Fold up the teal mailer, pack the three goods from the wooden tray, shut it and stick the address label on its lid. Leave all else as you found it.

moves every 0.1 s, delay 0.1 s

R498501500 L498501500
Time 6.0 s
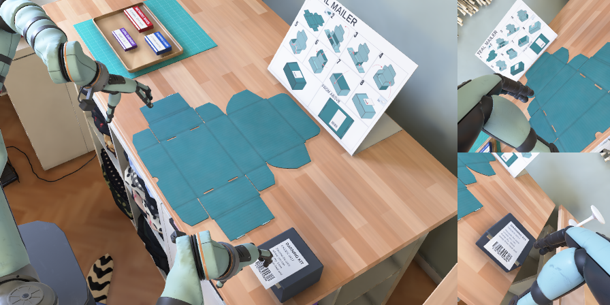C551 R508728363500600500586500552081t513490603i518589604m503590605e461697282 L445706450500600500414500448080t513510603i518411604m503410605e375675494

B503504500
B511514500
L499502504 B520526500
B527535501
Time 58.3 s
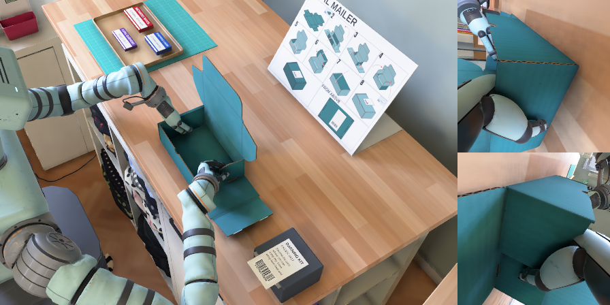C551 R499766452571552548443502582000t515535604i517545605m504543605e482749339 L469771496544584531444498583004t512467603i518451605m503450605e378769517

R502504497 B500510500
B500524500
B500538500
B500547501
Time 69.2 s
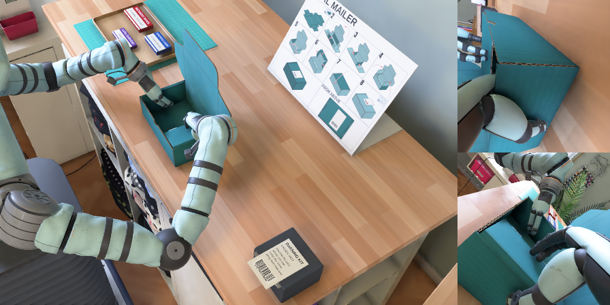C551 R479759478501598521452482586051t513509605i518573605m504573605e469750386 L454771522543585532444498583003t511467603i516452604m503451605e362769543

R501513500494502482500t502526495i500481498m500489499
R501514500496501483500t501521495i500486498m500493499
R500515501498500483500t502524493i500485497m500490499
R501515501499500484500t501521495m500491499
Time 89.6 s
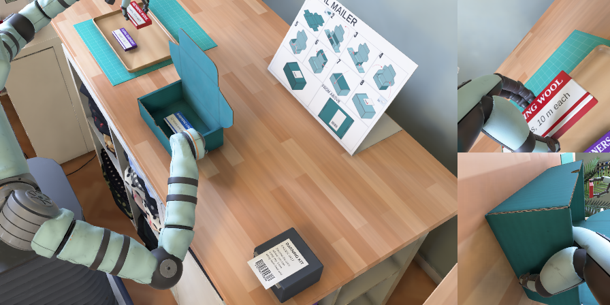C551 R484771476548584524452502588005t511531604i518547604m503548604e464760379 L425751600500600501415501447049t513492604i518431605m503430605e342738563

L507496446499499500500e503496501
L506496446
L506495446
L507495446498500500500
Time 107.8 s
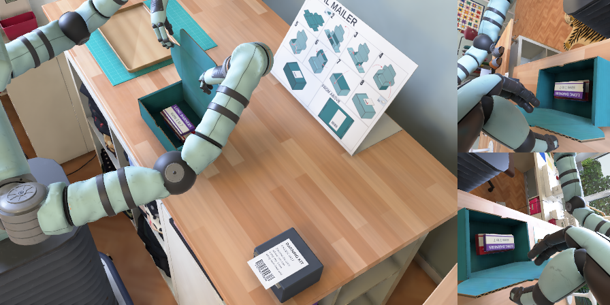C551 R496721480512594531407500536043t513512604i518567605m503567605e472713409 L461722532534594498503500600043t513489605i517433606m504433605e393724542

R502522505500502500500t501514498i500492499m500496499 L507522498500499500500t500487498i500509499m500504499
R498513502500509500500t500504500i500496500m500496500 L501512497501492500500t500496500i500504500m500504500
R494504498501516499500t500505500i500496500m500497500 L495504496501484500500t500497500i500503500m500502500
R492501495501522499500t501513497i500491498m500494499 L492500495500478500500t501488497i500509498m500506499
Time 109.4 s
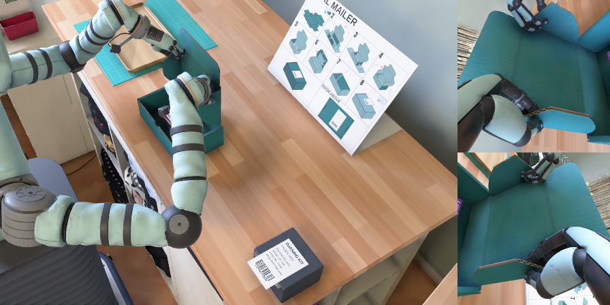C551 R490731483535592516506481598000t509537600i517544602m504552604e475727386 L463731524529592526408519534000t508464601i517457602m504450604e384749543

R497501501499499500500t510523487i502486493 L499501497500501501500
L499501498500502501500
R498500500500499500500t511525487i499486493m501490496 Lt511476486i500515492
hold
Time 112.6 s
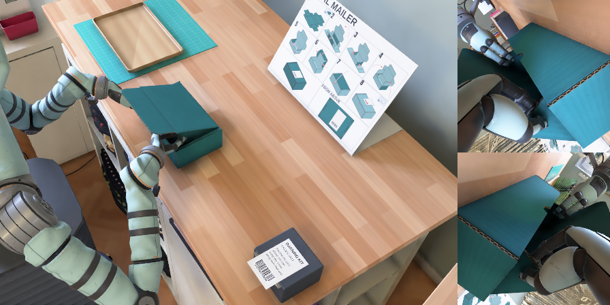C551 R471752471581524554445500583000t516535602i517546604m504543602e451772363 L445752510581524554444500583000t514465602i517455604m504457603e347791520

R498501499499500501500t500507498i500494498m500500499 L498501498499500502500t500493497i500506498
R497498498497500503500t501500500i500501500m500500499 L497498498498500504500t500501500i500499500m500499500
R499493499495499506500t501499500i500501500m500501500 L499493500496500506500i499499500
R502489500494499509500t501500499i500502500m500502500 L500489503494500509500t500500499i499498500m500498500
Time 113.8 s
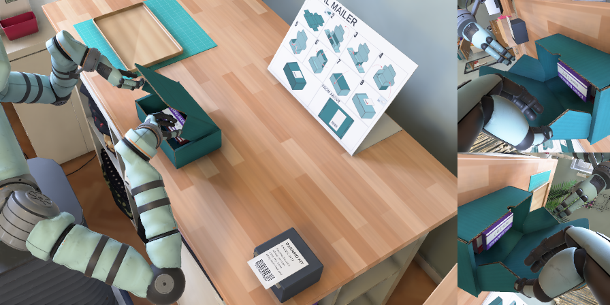C551 R467736465570555546445500583019t513522604i517555605m504554605e467746364 L437736509570555546445500583019t513477604i518445605m504445605e368773536

R514487482497510507500t500504500i500498500m499499500e503472490 L487496524496495505500t500508500i500491500m500491500e491480523
R512480492496520512500t501513497i500492498m500496499 L494496521494491507500t500502501i500497500m500497501e497473524
R509477499496524515500t500503500i500496500m500496500 L497496521493490508500t500506500i500494500m500494500e499469523
R507478502498524515500t500502501i500497501m500496501 L498496520493489508500t500502500i500498500m500498500e499468522
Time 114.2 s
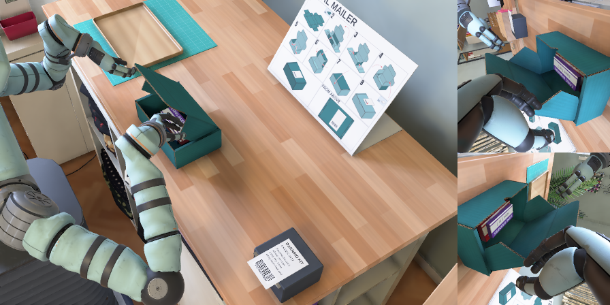C551 R472729457569564533458498591011t513528604i517551605m503553605e468734359 L432733518562563547439501579030t512482604i518439605m503439605e363766545

R504479505502524516500i500498501m500496501 L501497518493489509500t500508500i500492500m500493500e501468519
R501480507506523517500t500502501i500495500m500495500 L505498514493490509500t500502500i500499500m500499500
R499482509509522516500t500505500i500494499m500494499 L508498511493490509500t500506500i500495500m500494500
R498484511511521516500t500505500i500495500m500494500 L511499510493489509500t500502500i500499500m500498500
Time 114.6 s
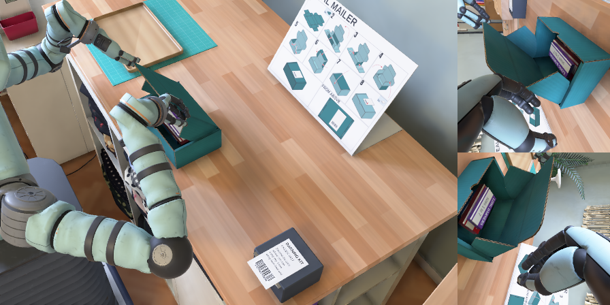C551 R474719459556582510499489599003t513531605i517546606m503546606e473716369 L432731527542577548425500567040t512487605i518434606m503435605e363752554

R497486513512520516500t500505500m500498500 L514500509494490509500t500507500i500493500m500493500
R495486515513520516500t501511496i500493497m500497498 L516501507494490509500t500502500i500498500m500498500
R492486519514520515500t502522490i499484493m501493496 L518501505493490508500t500506500i500494500m500494500e519477499
R487488525513519514500t503525488i498482492m501491496 L519502504493490508500t500510500i500490500m500490500e521480496
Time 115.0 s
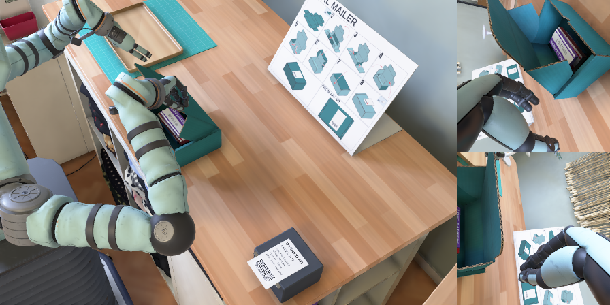C551 R472713465538592511534475591000t513536604i518542605m503542604e474708377 L439731531523586545416494554050t512492605i518430606m503429605e369742555

R478493536510515512500t502515493i499488495m500495498 L520503504494490509500t501515499i500485499m500485500
R470498546507510508500t501505498i500494498m499499500 L520503505494490509500t501515499i500486499m500485500
R466501552t501500500i501500500m499501501e493486561 L520502505493491509500
R466504549t501501499 L518502504494492508500t500504499m500496500
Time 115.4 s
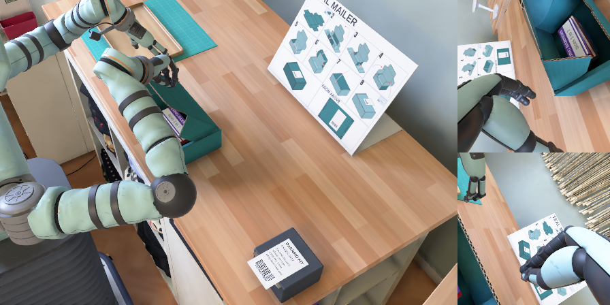C551 R462710483526595516555472578000t511536604i518541605m503540605e472700399 L447732533503593538410486541080t513509604i518413605m503412605e377734553

R477504529 L510502501497495504500
R491502508 L503501499499498500500
hold
R500501497501500500500t500503499
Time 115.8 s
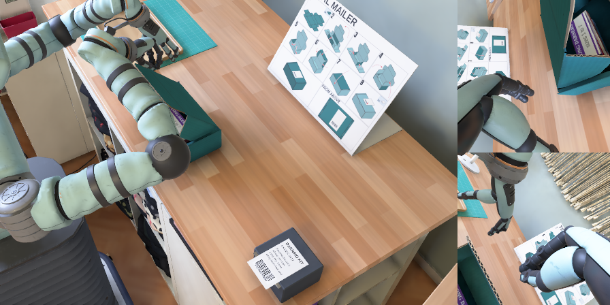C551 R454711494526595516555472578000t512535604i519541605m503541605e470698408 L451733534495594533408483536080t513510603i518411604m503410605e379732552

R500501499m500499500
hold
Rm500499499
hold
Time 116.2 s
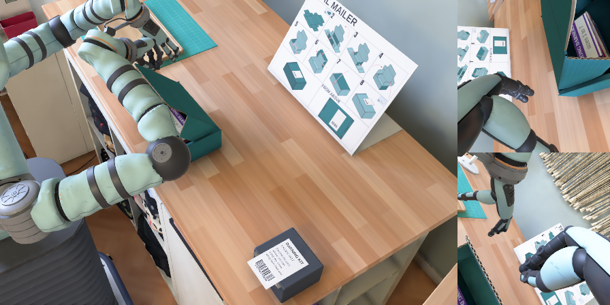C551 R455711494526595517556471578000t512535604i518541605m503541605e470698408 L451733534495594533408483536080t513510603i518411604m503410605e379732552

L499500498
R499500498
hold
hold
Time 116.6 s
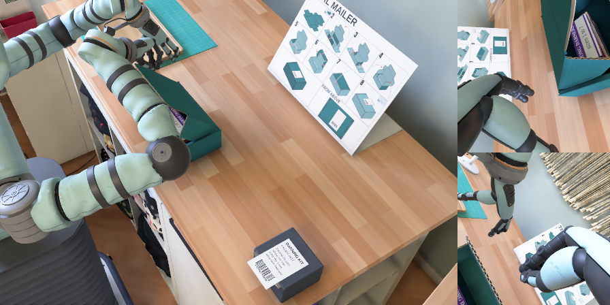C551 R454710494526595517555471578000t512535604i518541605m503540605e470698408 L451732534495594533408483536080t513510603i518411604m503410605e379732552

hold
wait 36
R496511505500499500500 L509507491503497504500
R492521509 L518513482507494508500
R484526498 L521515479508493510500e531484479
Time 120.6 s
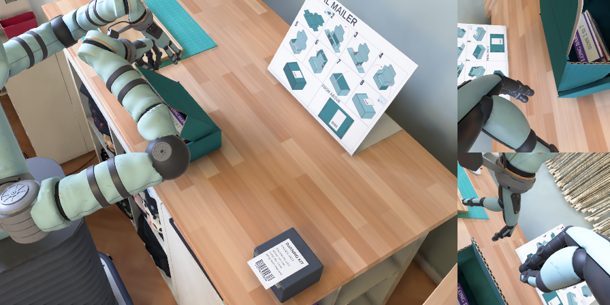C551 R453713496526595517555471579000t512535604i518541605m503540605e470699409 L454734531490593536408478532080t513510603i518411604m503410605e381731551

R475527485 L521514479508494509500
R473529481 L520514479509494509500
R474531482 L519514480509493509500
R477534485 L519515480508493508500
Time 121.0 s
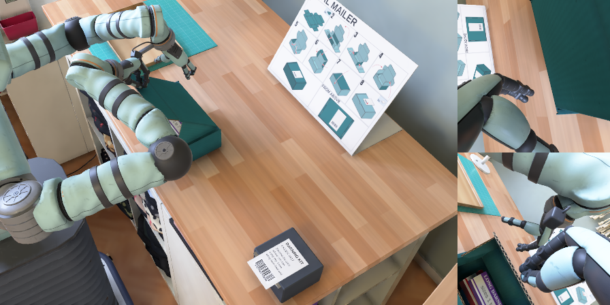C551 R444726490526595518555470578000t512535604i519541605m503541605e470701410 L463740523472585545410460519080t513510603i518411604m503410605e394726541

R481535487t500502499 L518516481507494507500
R485535490e501515506 L510521483503496498500
R489535492i501501500e501519506 L500525486498498489500
R490533495e501515504 L495525491496499485500
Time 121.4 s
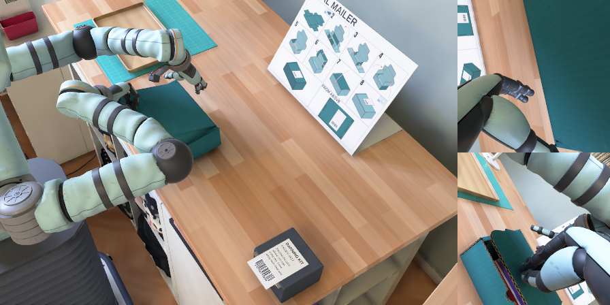C551 R436743485526595518555471578000t512535603i519541605m503541605e471709413 L469750515468582547409459509080t513510603i518411604m503410605e401728532

R492530497 L493521494496500485500
R494528497500500499500t500502499i500501500 L493514496497500487500e488522510
R496526497501500498500 L495509498498499490500
R498525498502500498500 L497505499499500495500
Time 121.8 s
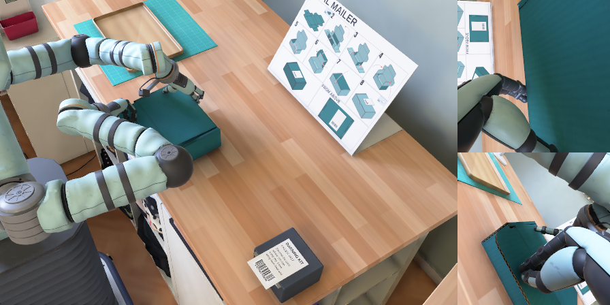C551 R434753484527595518554470578000t511535603i519541605m503541605e471714415 L467756513483588544403477510080t513510603i518411604m503410605e396737536

R499522499502500497500
R500520499503500495500t502515492i499492495m501495497 L499502499500500500500
R499518499504500494500t504530482i498482489m501490494
R494515496504500494500t506536475i496477484m501487492
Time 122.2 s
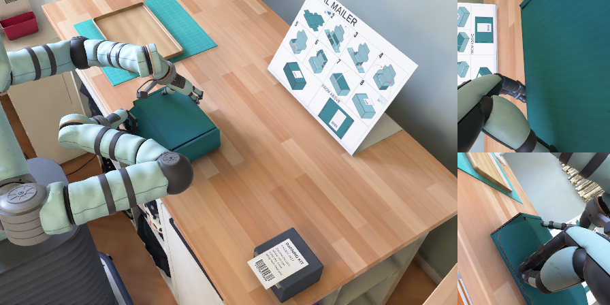C551 R433762483534591523552462577000t512539601i519538603m504540604e470724417 L467757513486589543403480510080t512511603i518411604m503410605e395739537

R489512493504500493500t506533478i496480487
R488506492504500493500i498480487 L499501500500500501500
R490501493504500494500t507531478
R493499496i498479486 L499500499
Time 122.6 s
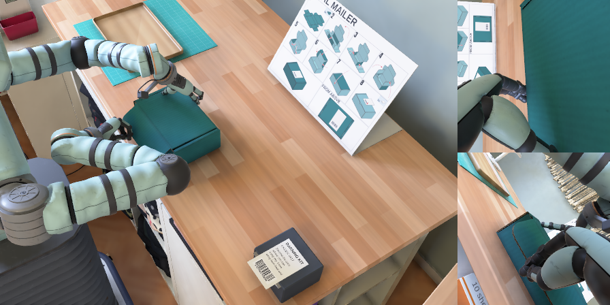C551 R430764481541587528548453574000t511542601i517537603m503540604e468729421 L467757513485589543403479510080t512511603i518410604m503410605e395739537

Rt506529480i498481488m501488493
Rt504523485i499486492m501491495
Rt502516490i500490496m500494497
Rt501509495i502495499m500496499
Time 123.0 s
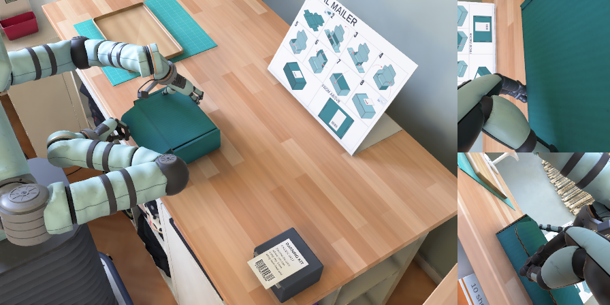C551 R429764480543586529547452574000t511542601i517538604m503541604e467731422 L467757513485589543403479510080t513511603i518410604m503410605e395739537

Rt501501498i504500500m500499500
Rt500497500i503504501m501501501
Ri501505502 Li500501500
Rm500501501
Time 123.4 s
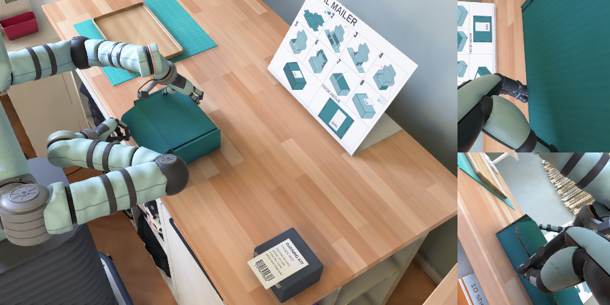C551 R429764480543586529547452574000t511539601i520538604m502541605e467731422 L467757513485589543403479510080t513511603i518410604m503410605e395739537

Li500502500
Li501502500
Li501503501
Li501503501
Rt498499500 Li500505501
Ri499500500 Li500506502
Li500506502
Li500506502
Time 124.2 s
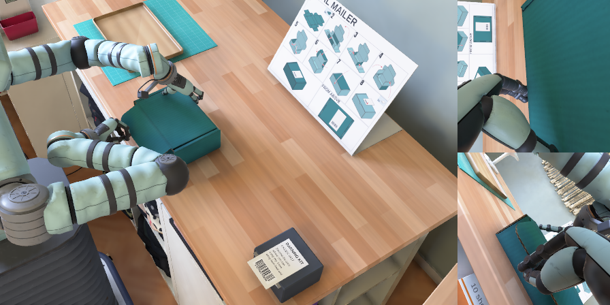C551 R429764480543586529547452574000t511538601i520542605m503540605e467731422 L467757513485589543403479510080t513511603i517416605m503410605e395739537

Ri500499500 Li500506501
hold
Li501505501
hold
Ri499499500
hold
Li501504501
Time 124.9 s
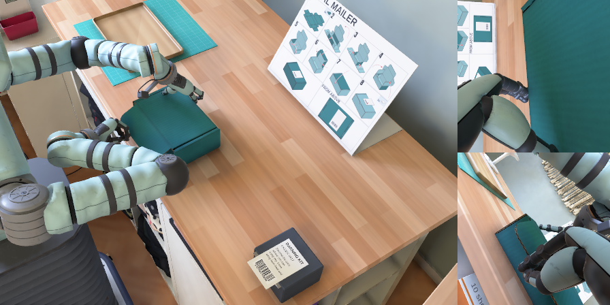C551 R429764480543586529547452574000t511538601i520540605m503540605e467731422 L467757513485589543403479509080t513510603i517419606m503410605e395739537

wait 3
Rt499499499
hold
Rm499503501
hold
Li501503500
hold
Li501502500
hold
Li501502501
R500502499
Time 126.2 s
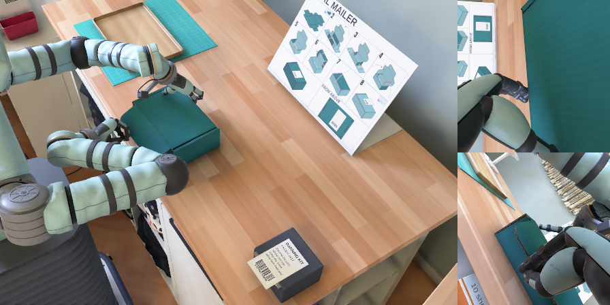C551 R429764480543586529547452574000t511537600i520540605m502540604e467731422 L467757513485589543403479509080t513510603i517420606m503410605e395739537

R500504500501500498500
R500507500502501497500
R502505502504501495500m500502501 L499500498501501503500
R504502503505500493500e500503497 L499499498501501505500
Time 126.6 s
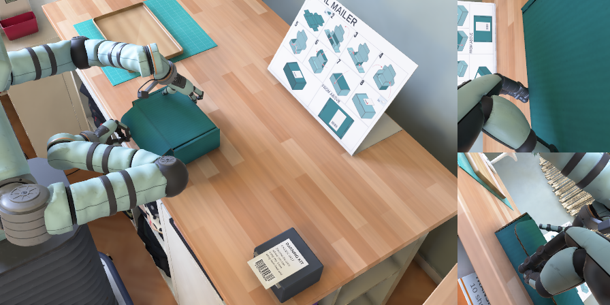C551 R429765481546584530546448572000t511537600i520540605m502540604e467733422 L467757513484589543403478509080t513510603i517420606m503410605e395739537

R505498503505500493500e501503496 L500498498502501507500i502502500
R505495503505500492500e502500497 L501497497502501510500
R506493504505500492500m499504502e502499497 L501497497502501511500
R508492505505500493500e503496495 L501497498503502511500
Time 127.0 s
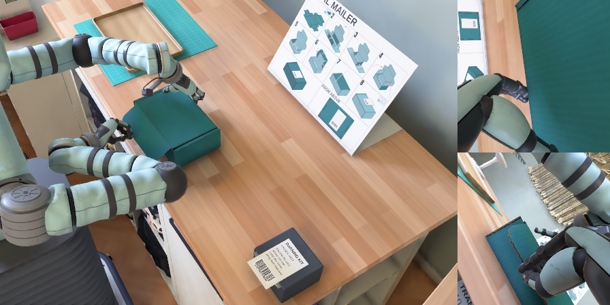C551 R432763483556575537539438568000t512536601i520540605m503536603e466738421 L468755513472584546407464509080t513510603i517416605m503410605e400733532

R509490506504500495500e505490495 L501497497503502511500i502507502
R510488506m498507504e507483495 L501497497503502510500
R511488507t499501499e508474496 L501497497503503510500i503510502
R511488508 L501497498503503510500
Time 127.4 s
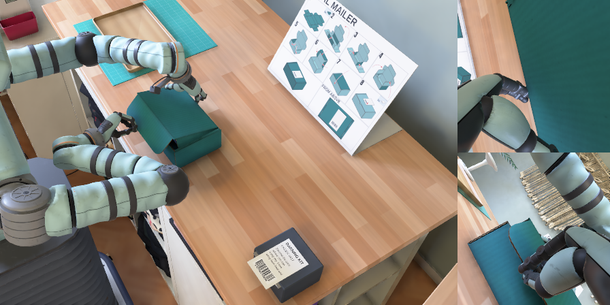C551 R436758485559571539536434566000t512536601i520540605m503537603e467735419 L469753513460577550414449508080t513510603i517418606m503410605e404727527

R513489508 L501498498503502509500i502508502
R513492509t499500500 L501499498503502507500
R514495510 L500499498502502504500
R514499510e504472496
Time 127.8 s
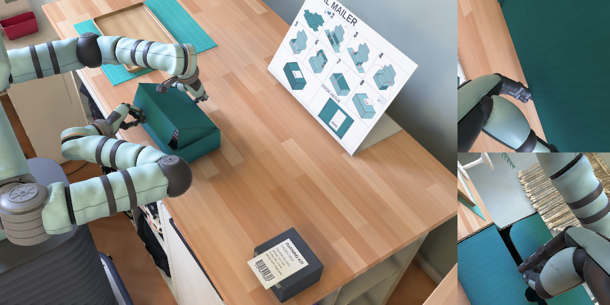C551 R442754489559571539536434565000t511536600i520540605m503538604e469725418 L470752512453570554420440508080t513510603i518421607m503410605e407724521

R509500506 Li500504500
Li500502500
Li500501500
hold
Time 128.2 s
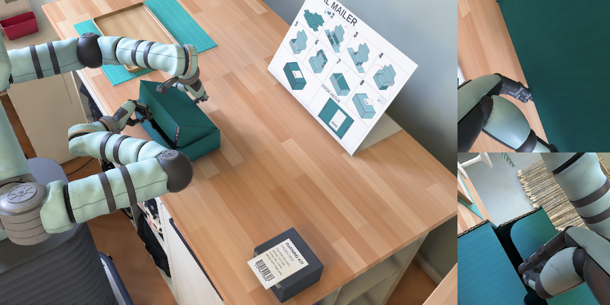C551 R445754491559571539536434565000t511536600i520540605m502539604e470722418 L470752512453570554420440508080t513510603i518421607m503410605e408724521

Li500501500
Li500501500
Li501500500
hold
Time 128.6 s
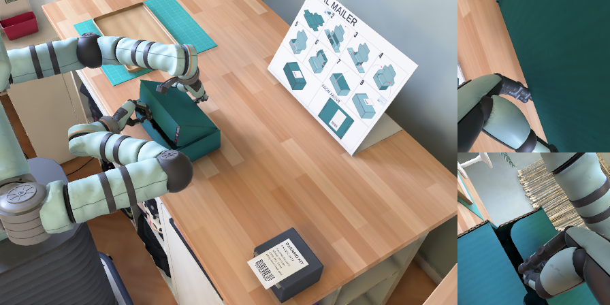C551 R445754491559571539536434565000t511536600i520540605m502540605e470722418 L470752512453570554420440508080t513510603i517420606m503410605e407724521

Li501501500
hold
Rm500502501
Rt500501500
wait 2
Ri499500500
hold
Ri500499500 Li500502501
Li500503501
hold
Rt501500500
Li501502500
Rm500501501
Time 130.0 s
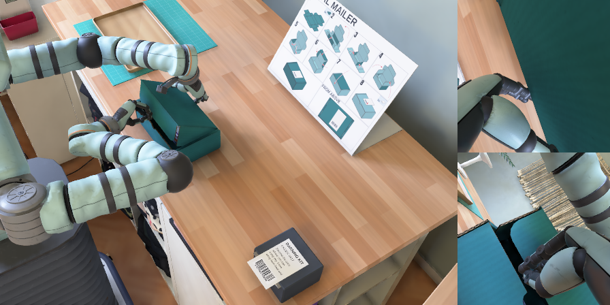C551 R445754491559571539536434565000t511536601i520540605m502540605e470722418 L470752512453570554420440508080t513510603i517420606m503410605e408724521

Rt500501500
Rm500501500 Li501501500
hold
hold
Li501502501
hold
Li501503501
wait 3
Li501502500
hold
Ri499499499
Li501501500
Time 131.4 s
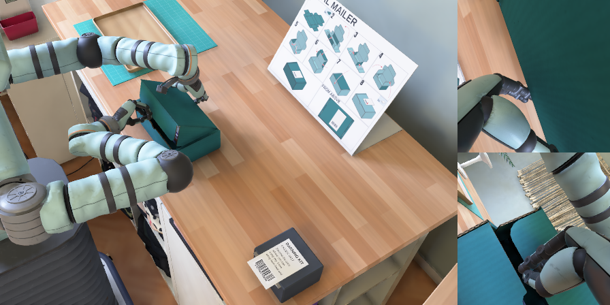C551 R445754491559571539536434565000t511536601i520540605m503540604e470722418 L470752512453570554420440508080t513510603i517419606m503410605e407724521

hold
Rm500501500 Li501502501
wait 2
L498501499499500499500
R499502500 L495502500497499493500
